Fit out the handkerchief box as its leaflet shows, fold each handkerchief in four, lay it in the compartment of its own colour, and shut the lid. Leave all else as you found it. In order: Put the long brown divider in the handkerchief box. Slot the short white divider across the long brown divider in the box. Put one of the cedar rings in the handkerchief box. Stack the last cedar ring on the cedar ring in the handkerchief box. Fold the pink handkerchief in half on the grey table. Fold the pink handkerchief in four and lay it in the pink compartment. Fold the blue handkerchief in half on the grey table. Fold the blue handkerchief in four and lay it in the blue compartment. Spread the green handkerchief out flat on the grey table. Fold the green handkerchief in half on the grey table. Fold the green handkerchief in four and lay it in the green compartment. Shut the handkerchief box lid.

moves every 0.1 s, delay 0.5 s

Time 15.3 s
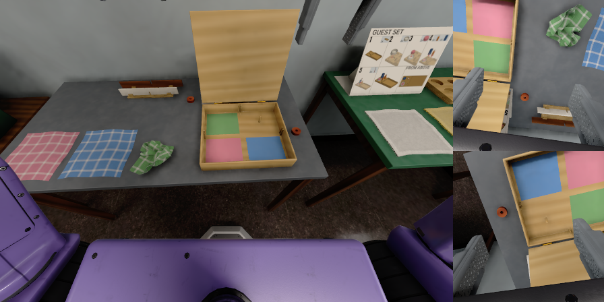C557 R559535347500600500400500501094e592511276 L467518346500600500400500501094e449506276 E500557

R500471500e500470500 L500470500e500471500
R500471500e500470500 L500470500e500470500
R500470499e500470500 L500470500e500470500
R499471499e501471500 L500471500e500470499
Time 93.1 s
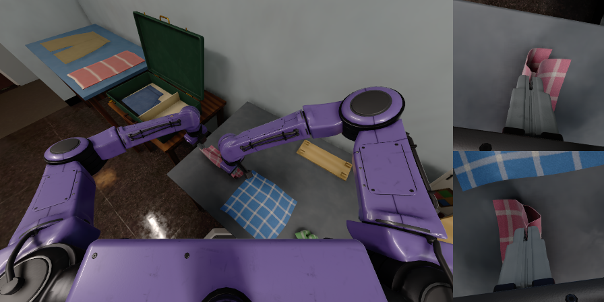C557 R513656325508599508435511425002e578554311 L475656359507599509565488575002e407584302 E500557

R488521485509500493500 L488520485509500492500
R489519487508500493509e465517493 L490518487508500493510
R492514490506500495500e478519496 L493513490506500495509
R495507494503500497511e494517500 L495508494503500497520
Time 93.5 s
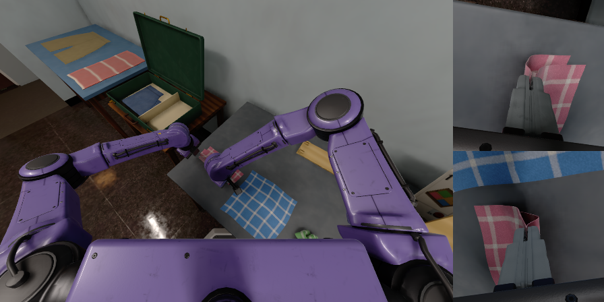C557 R508664318517596520437526427002e562557312 L469664352517596520563474573002e396588292 E500557

R498503497
R499500498 L498501498
R497498495e499505500 L496498495
R493494492e499505500 L493494491
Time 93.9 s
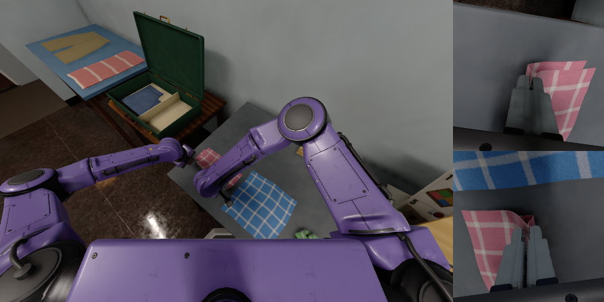C557 R504670314526592529440539430011e548560310 L465670347525592530560461570002e389591283 E500557

R491489489e505506502 L492489489500500501500
R491484490499500501500 L492484490499500501500
R494481492498500502500 L494481493498500502500
R496480495 L496480495498500502500
